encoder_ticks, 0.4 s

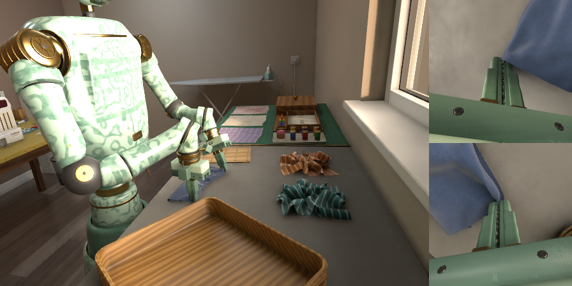R joints 27 16 -51 102 73 -129 21, 364 -82 20, 0 -1 -100, 98 -18 0, 2. L joints 15 30 -42 111 47 -83 -34, 412 130 20, 38 -26 -89, -88 19 -43, 1. Torso joints 369. Base. Camera 670 -792 454, -28 90 -33, 96 27 -8
2358,2230,1464,3207,2884,583,2285,2,2218,2393,1576,3314,2582,1105,1665,1,369,0,0,2048

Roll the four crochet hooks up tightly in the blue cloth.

2362,2231,1468,3201,2886,586,2283,0,2229,2384,1574,3303,2581,1095,1668,0,369,0,0,2048
